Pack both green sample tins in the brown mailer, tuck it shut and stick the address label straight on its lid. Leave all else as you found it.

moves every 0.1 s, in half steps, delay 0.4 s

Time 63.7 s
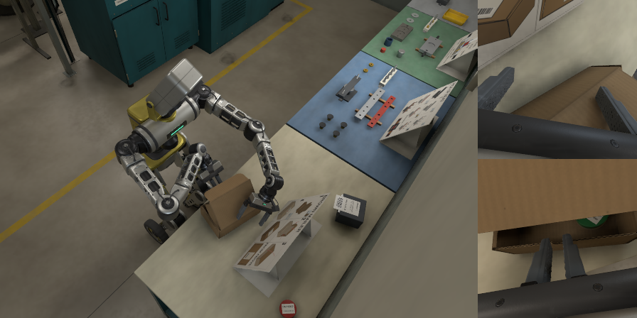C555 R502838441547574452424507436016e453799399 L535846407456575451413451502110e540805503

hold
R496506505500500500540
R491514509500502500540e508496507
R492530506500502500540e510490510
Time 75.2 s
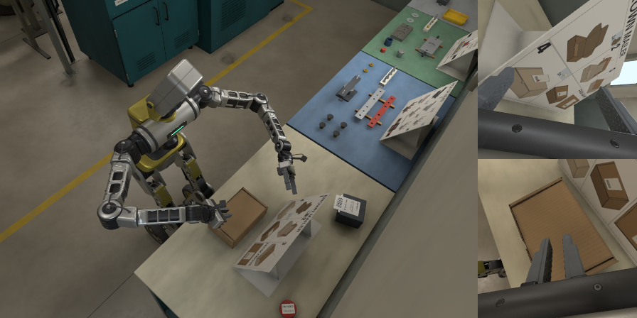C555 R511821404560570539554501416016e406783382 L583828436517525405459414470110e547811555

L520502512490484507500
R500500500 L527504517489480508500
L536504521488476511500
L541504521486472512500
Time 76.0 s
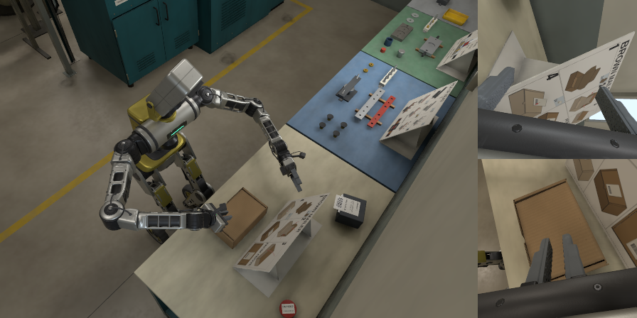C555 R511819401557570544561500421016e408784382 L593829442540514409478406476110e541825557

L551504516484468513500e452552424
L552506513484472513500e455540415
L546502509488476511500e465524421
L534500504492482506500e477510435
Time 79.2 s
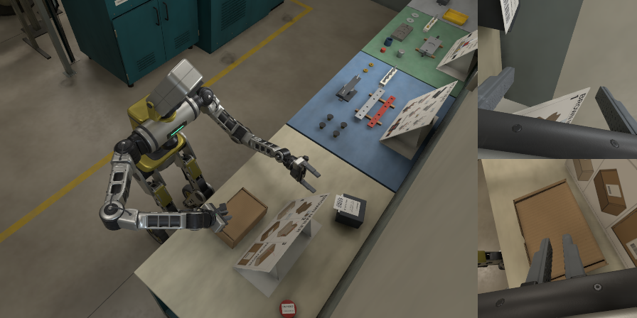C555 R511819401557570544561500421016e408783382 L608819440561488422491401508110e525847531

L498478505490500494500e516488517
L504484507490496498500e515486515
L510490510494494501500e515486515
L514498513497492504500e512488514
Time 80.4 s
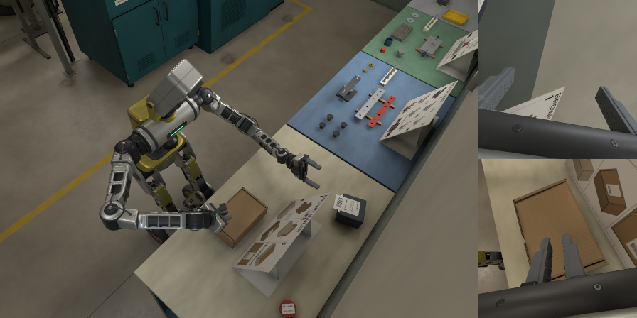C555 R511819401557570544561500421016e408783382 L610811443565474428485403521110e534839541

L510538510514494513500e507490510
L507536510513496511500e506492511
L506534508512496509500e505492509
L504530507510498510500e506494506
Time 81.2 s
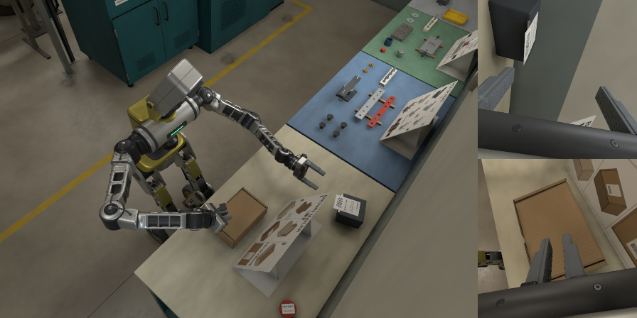C555 R511820401557570544561500421016e408784382 L616827448575500434502400502110e537835545

hold
hold
hold
hold
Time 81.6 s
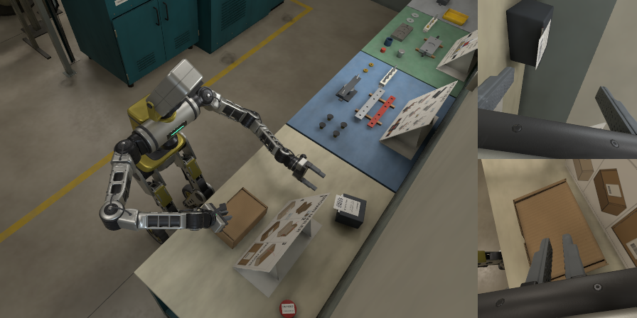C555 R511819401557570544561500421016e408784382 L617831449576506435506400498110e538834546

hold
hold
L501500502
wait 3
Le502494504
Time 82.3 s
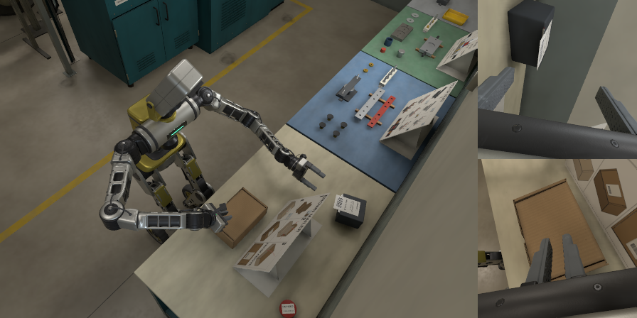C555 R511819401557570544561500421016e408784382 L617831449576507435507400497110e538834546

Le512480509
L500500500e518470513
Le520466512
Le519464510
Le518462508
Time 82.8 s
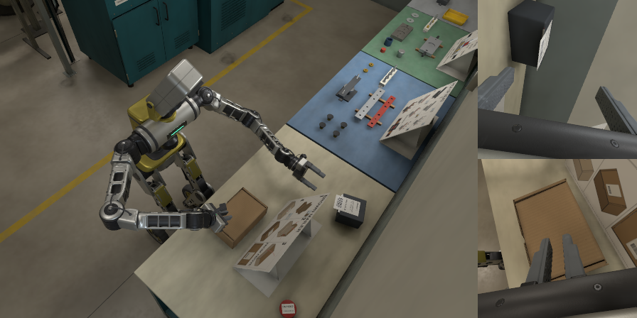C555 R511819401557570544561500421016e408783382 L617831449576507435507400497110e538833547

Le517462507
Le517460507
Le517460502
Le513466502
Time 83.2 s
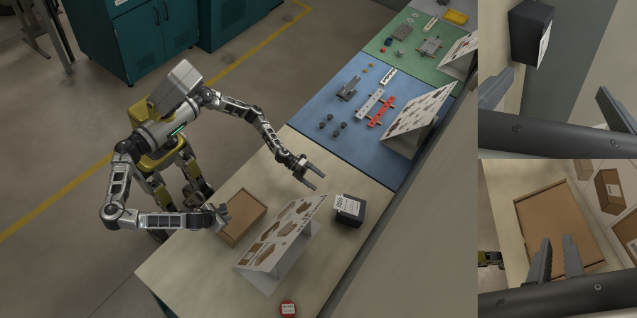C555 R511819401557570544561500421016e408784382 L617831449576507435507400497110e542826549

hold
hold
hold
hold
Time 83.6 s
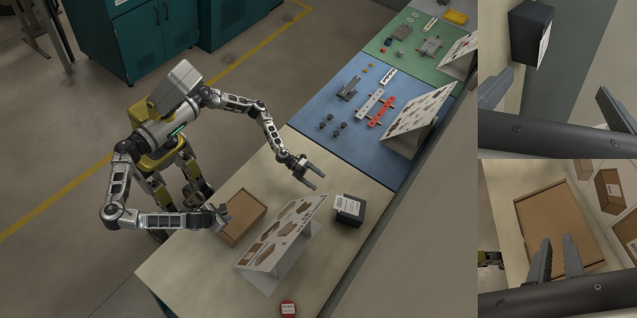C555 R511820401557570544561500421016e408784382 L617831449576507435507400497110e546817550

B507500500
B521500500
B534500500
L505506497500500500500 B536500500
B527500500
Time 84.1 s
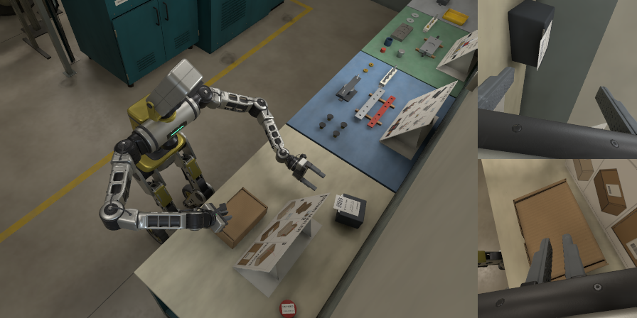C555 R511819401557570544561500421016e408784382 L617831449576507435507400497110e547815550

L496496502 B511500500
hold
hold
hold
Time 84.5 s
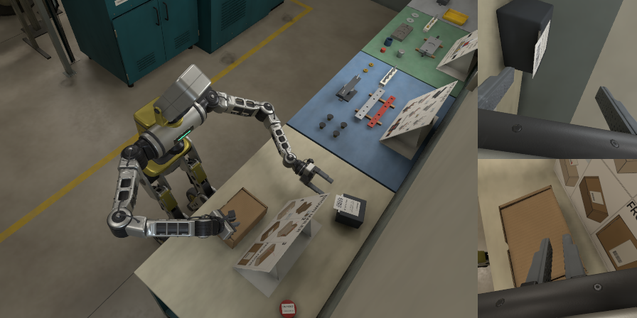C555 R521820393557570544561500421016e417783374 L627832441576507435507400497110e556816542

hold
hold
L500504500500500500460
L506526494500500500460
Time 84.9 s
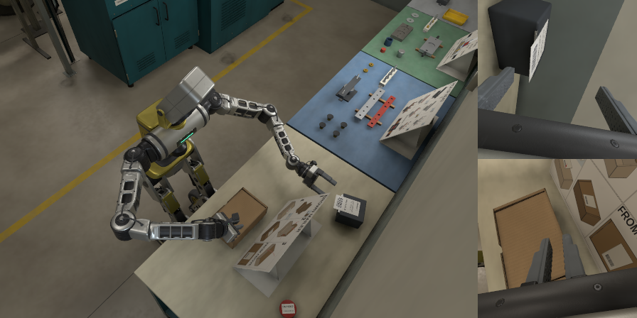C555 R522819392557570544561500421016e419784372 L628831440576506435506400498110e558816541

L514550488500500500460
L523552479500500500460
L530538475498500501471
L530522475
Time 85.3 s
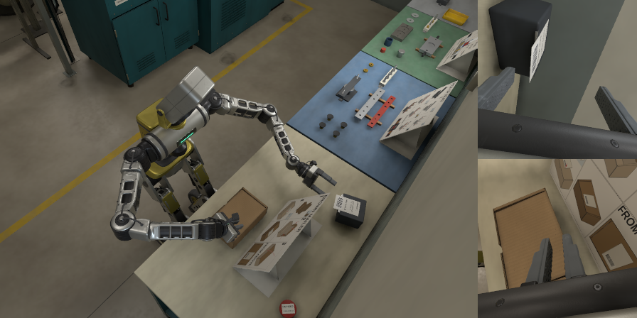C555 R522819392557570544561500421016e419784372 L628832440576507435506400497095e558816541

L524510478500500500500
L514502488
L505500497
hold
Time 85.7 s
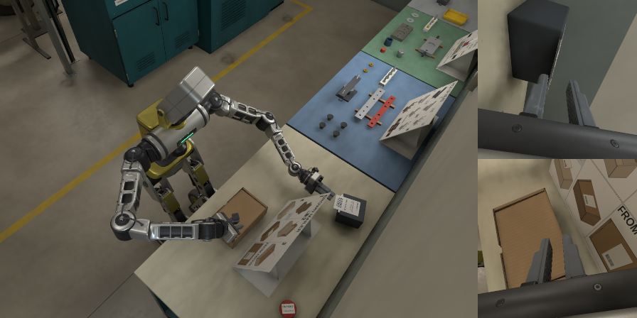C555 R522819392557570544561500421016e419783372 L633841436576506435507400498026e556823532

hold
R488510511 L500500500500500500474
R476518522 L500496500
R472518524 L494480501
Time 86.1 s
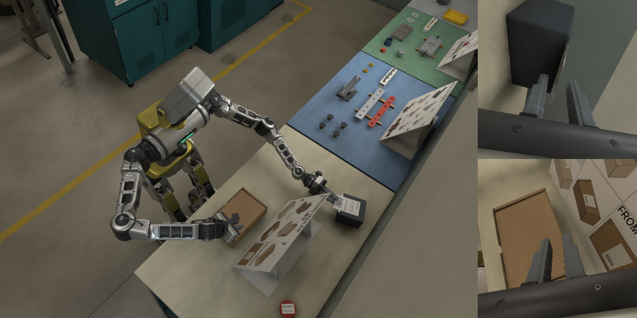C555 R522819392557570544561500421016e419783372 L637843433576506435507400498026e555824526

R476514519 L488462504
R486508512 L479444511
L469434519
L464434538500504500500e514450568
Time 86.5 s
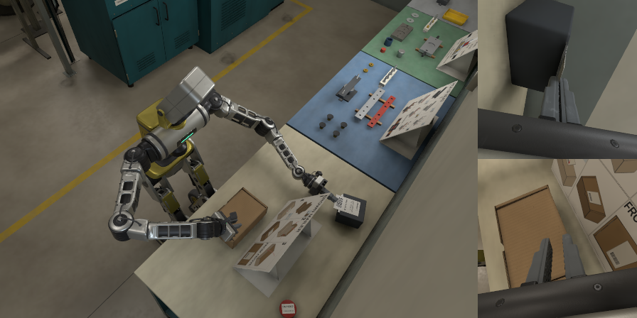C555 R520821394557570544561500421016e416784372 L637842433576506435507400498000e555824526

L462434552501506502500
L455430547502508504500
L444428530504510503500
L431432507504512503500
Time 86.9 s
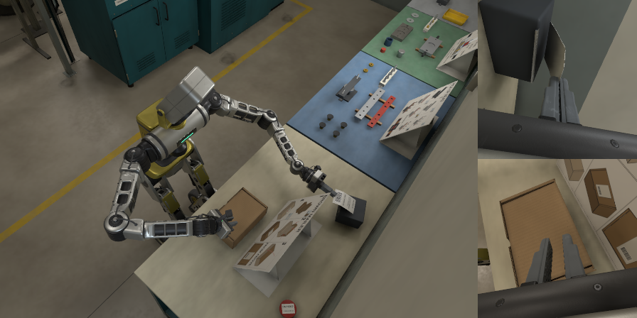C555 R517823397557570544561500421016e413785372 L632831435576506435507400498000e558816534

L423438487502512504500
L417448472502514504500
L415458464502514504500
L412470459502512504500
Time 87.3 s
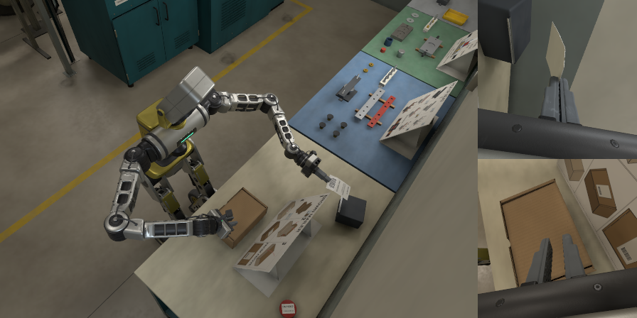C555 R517823397557570544561500421016e413785372 L622816445572509431508400496000e559805550

L408480456502510504500e509488475
L404488456502512504500e509492466
L405496458502512504500e509496466
L404506461501510502500e509504461
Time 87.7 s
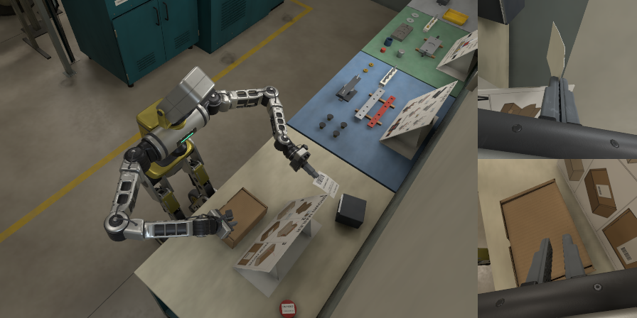C555 R517823397557570544561500421016e413785372 L603804440565512425510401493000e559798553

L403512463501508502500e508510451
L403518468502508504500e506516452
L405522471501508502500e502518444
L407528475501506502500e501520443
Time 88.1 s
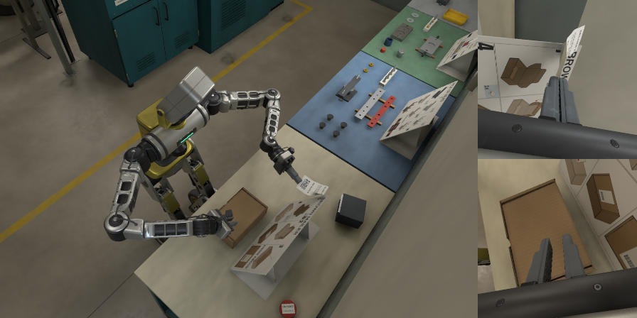C555 R517823397557570544561500421016e413785372 L582802431558515420513401491000e561796546

L405534476501506502500
L405536480501506502500
L406538482501506502500
L408540486501506502500
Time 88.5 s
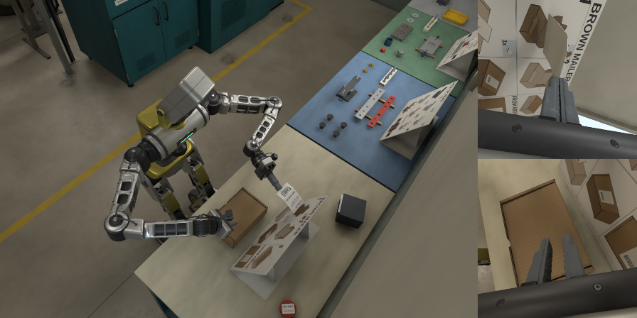C555 R517823397557570544561500421016e413785372 L561805424553516417513402489000e562799535

L409542487501506502500e475536432
L413546490501504502500e472538435
L418544494501504502500e468538440
L435536497
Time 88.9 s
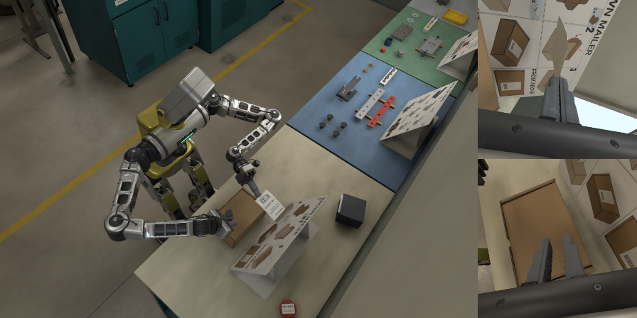C555 R517823397557570544561500421016e413785372 L540813419549518415514402488000e560807521

L452526496
L476514497
hold
hold
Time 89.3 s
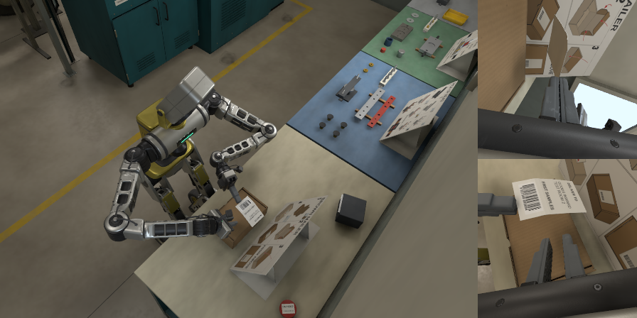C555 R517823397557570544561500421016e413785372 L520823418546519413515402487000e554815507

L488508502500498500500
L477516503500496500500
L476522502500496500500
L483524502500496500500
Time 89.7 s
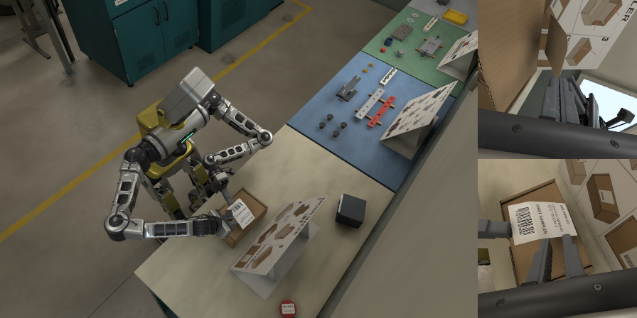C555 R517823397557570544561500421016e413785372 L514827417545519413515402487000e551819502

L490526503
R504504503 L495524503
R519518515496500505500 L496522505
R537536528492500511500 L494522506
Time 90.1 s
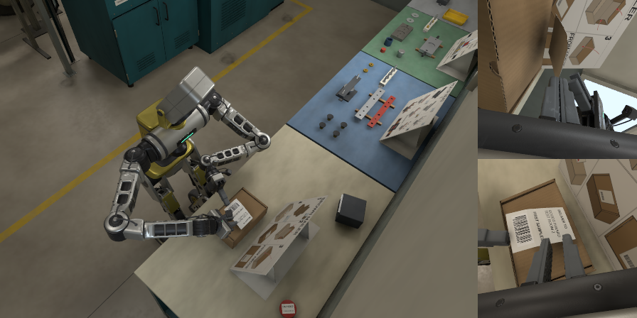C555 R517823397557570544561500421016e413785372 L510830418547519414515402487000e548822499

R547548536492500511500 L496520505
R545556537493502508500 L496518505
R531552529496502505500 L496512502
R518544517 L498504501
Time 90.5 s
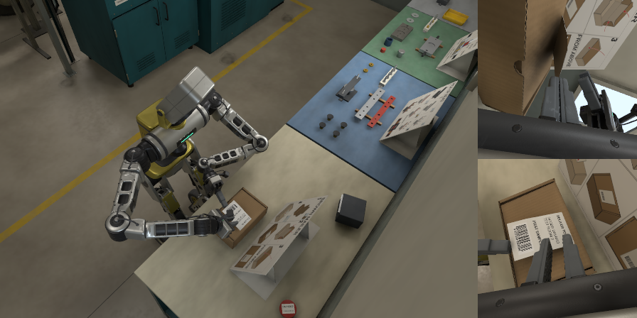C555 R518825398556571543561500421016e416785372 L508835418548519414516402487000e546826499

R509534509e513504502
R502528504e507502501 Le500494496
Re500502500
R497506499
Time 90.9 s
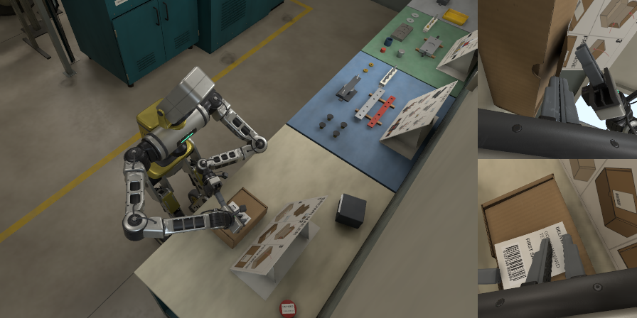C555 R528836406551577539561500420016e429786373 L508839419548519414516402487000e545828500

hold
hold
R499508498 L500498500500500500513
L499496503
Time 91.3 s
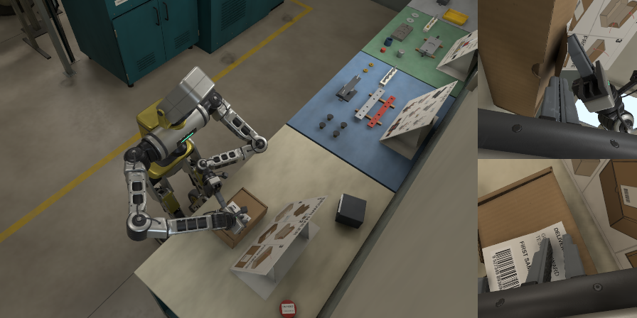C555 R529842407552576539560500420016e431786373 L507839419548519414516402487000e545827499

R499508498499500503500 L491494516
L486492528500498500500
L491492534500494500500
R497506499 L503488535500490500500
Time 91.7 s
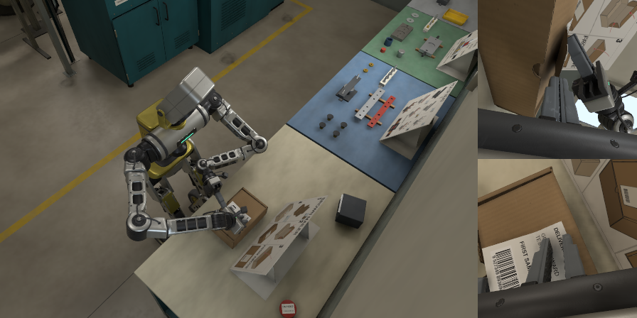C555 R529842407552576539560500420015e430787373 L507838419548519414516402487002e545827499

R495492503 L528486531500484500500
R487478509 L548484526500476500500
R471482527 L557482526500472500500e494522526
R459502538 L560482527500470500500e489538538
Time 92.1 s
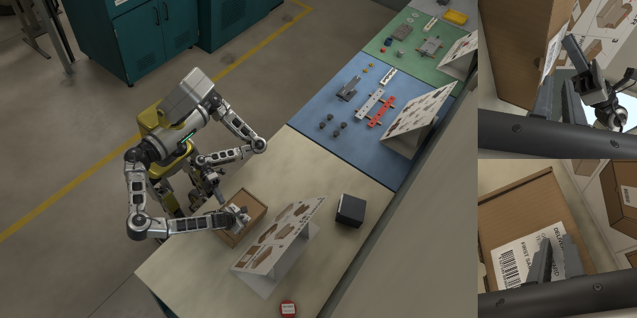C555 R529842407552576539561499420015e431787373 L505837425550519415516402487013e544829499

R471518527 L568484534500470500500e489536542
R489524508 L573484538500470500500e492532545
R498518501 L576486541500468500500e491530543
R500506500 L575486542499468498500e489528542
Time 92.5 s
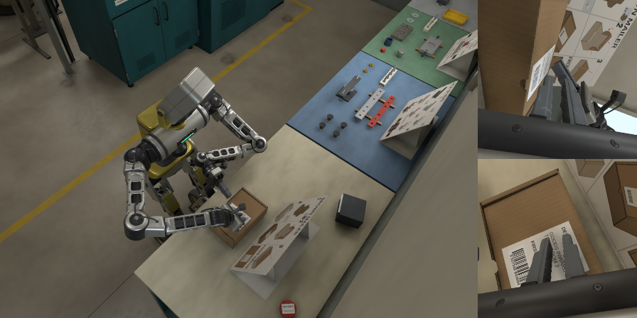C555 R526839410551577539560500420016e428784373 L514833431562519424518402490013e544831503

R495490503 L577484542499470498500e487528543
R490478510 L577484542500470500500e485526535
R473482526 L573484543500470500500e483524527
R459502538 L567486541500470500500e480522522
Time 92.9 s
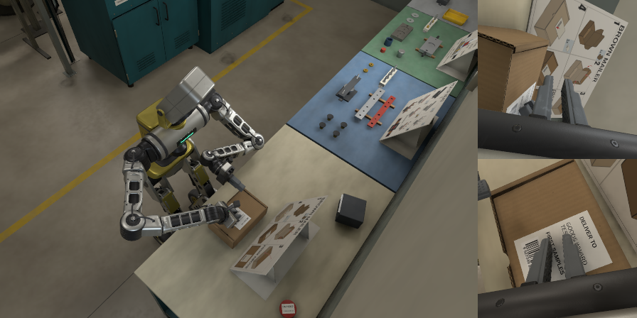C555 R522842413552577539560500420016e426784373 L530829439578520441520402494013e543838513

R469518528 L556488533500476500500e481518515
R490526510 L540492524499482498500e484516509
R500518500 L522496511499490498500e490510503
R499502498 L506498503
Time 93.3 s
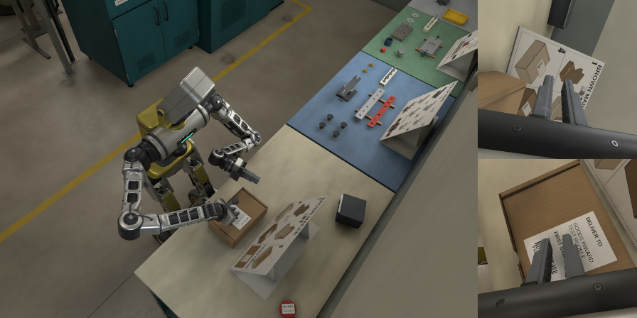C555 R519839416551577539560500420016e423783373 L547826448590520461521402499013e540844521

R499480498
R499458498
R500464500
hold
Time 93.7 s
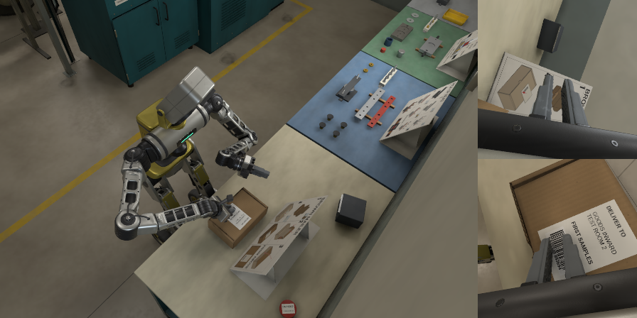C555 R515842420552577539560499420016e421783372 L556824454594519473521402502013e536847524

hold
hold
R485486476500500500540 L500500500500500500540
R466472450500500500540 L500500500500500500540
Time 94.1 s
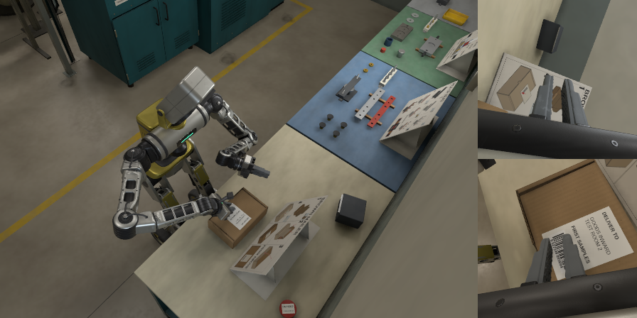C555 R515836419551577539560500420016e420781373 L556824454594519473520402502013e536847524

R455464433500500500540 L497500499500500500540
R451460426500500500524 L500500500500500500534
R452458424 L500500500
R452460428
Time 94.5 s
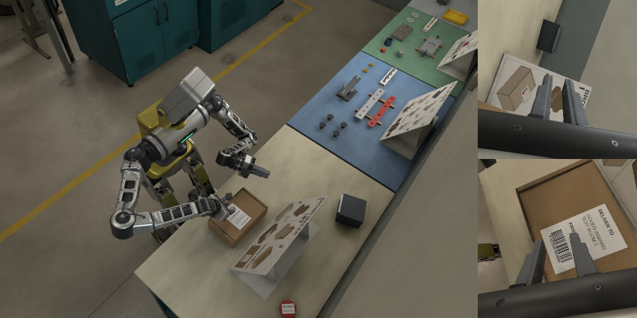C555 R512834416551577538560500420049e418781373 L557824454594519473521402502031e536847524

R462468441
R474478460
R487488480
hold
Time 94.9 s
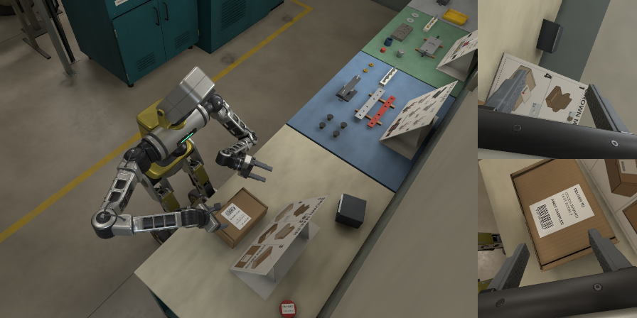C555 R501825400551577539560500420080e403783374 L556824454594519473520402502080e536847524

hold
hold
hold
hold
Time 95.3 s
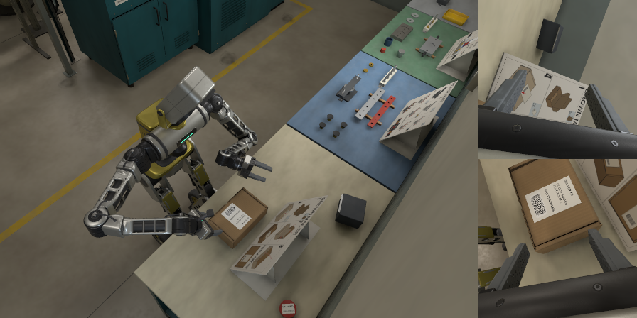C555 R496821392551577539560500420080e396783375 L556824454594519473520402502080e536847524

hold
hold
hold
hold
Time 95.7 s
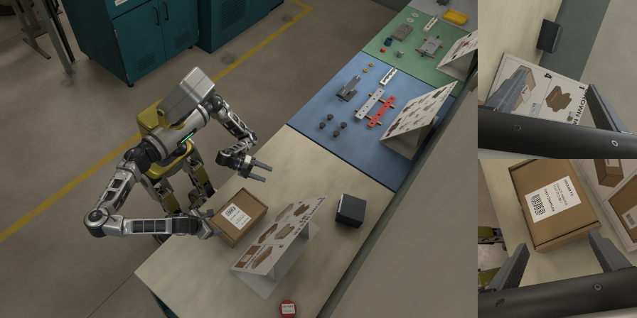C555 R496821392551577539560500420080e396783375 L556824454594519473520402502080e536847524

hold
hold
hold
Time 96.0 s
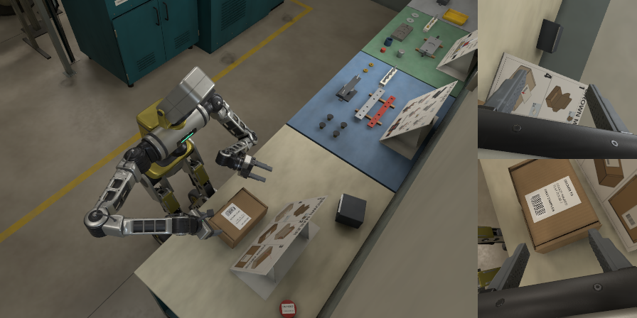C555 R496821392551577539560500420080e396783375 L556824454594519473520402502080e536847524

hold
hold
hold
R499500498
done
